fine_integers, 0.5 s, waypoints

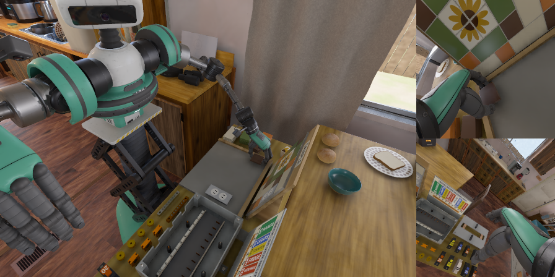R 408 -435 1291, 0 -1 -100, 100 0 0, 96, tips 15 -12 123, 21 106 124, 4 106 125, -13 107 122, -28 104 102. L 520 256 840, 0 1 -100, -100 1 0, 47, tips 15 -16 124, 23 -78 125, 7 -78 125, -10 -42 56, -22 -42 51. Base. Camera 680 -458 1556, -39 64 -66, 85 53 2
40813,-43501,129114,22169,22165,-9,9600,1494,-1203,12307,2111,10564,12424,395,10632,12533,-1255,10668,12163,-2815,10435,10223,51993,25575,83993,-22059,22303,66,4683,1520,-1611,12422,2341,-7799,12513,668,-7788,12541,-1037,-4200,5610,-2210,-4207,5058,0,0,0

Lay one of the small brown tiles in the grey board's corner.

40816,-43520,129104,22171,22166,-8,9600,1492,-1200,12307,2113,10562,12425,393,10631,12533,-1256,10666,12164,-2816,10434,10224,51954,25809,82792,-22102,22346,-28,4813,1512,-1481,12430,2348,-7909,12523,654,-7892,12544,-1057,-4216,5599,-2147,-4128,5087,-4,-2,-2
